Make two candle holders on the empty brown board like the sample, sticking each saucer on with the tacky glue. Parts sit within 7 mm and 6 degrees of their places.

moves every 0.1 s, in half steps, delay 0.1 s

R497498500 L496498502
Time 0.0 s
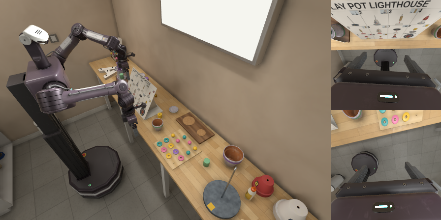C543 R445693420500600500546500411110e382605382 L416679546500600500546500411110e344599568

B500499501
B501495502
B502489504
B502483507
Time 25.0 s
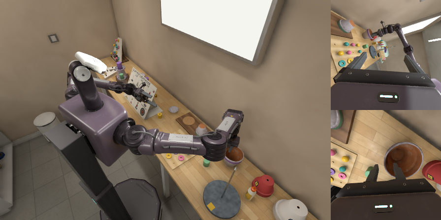C543 R584729403501600503592500461043e539637345 L475682467581507442483408466110e344649494

R497498500
hold
R497502500500502500500
R497506500e502496517
R499514502
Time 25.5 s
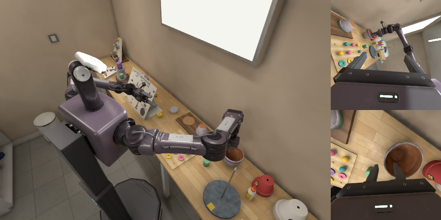C543 R584730403501600503592500461043e539637346 L475682467581507442483408465110e344649494

R497520503
R497522500
R499520502498500499460
R497514500498500499460
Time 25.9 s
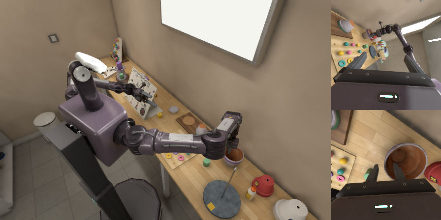C543 R584734404501600503592500461043e540638347 L475682467581507442483408465110e344649494

R497506500500500500460
hold
R497498497500500500463
hold
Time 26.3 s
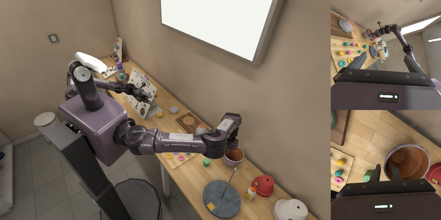C543 R584737404501600502592500461023e540639349 L475682467581507442483408465110e344649494

hold
hold
hold
hold
R497492500 L499498507506502499460
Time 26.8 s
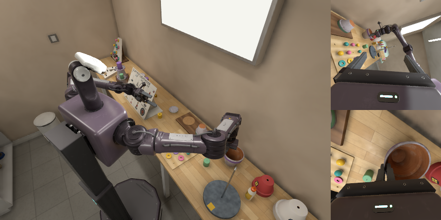C543 R584736403501600502592499460005e540639348 L475682467581507442482408465110e344649494

R494480501 L502496517510502498460
R491464505504498501500 L507490532515500497460
R481450507507498501500 L513488547524500496500
R458444517515494504500 L517486558531502497500
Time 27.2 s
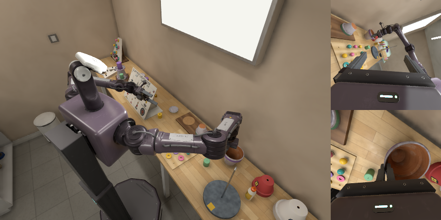C543 R583733404500600503592501461005e540638347 L476681472581510442481411459110e345648495

R436446527524490509500 L519484565534502497500
R417454538530486514500 L519484562532500496500
R402460546536484517500 L515488551527500496461e527474512
R394462547540482518500 L509492536520500498500
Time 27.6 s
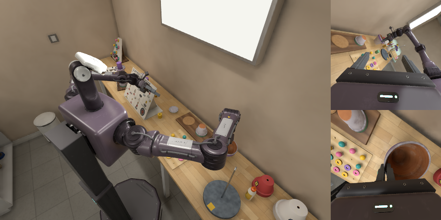C543 R571722410492598519594514469005e537637335 L481678485580521444478424439089e350643497

R392462545540482518500 L505492522511500499500
R392462545539482519500 L501496508506500499500
R392460548540482518500
R392460548538484516500
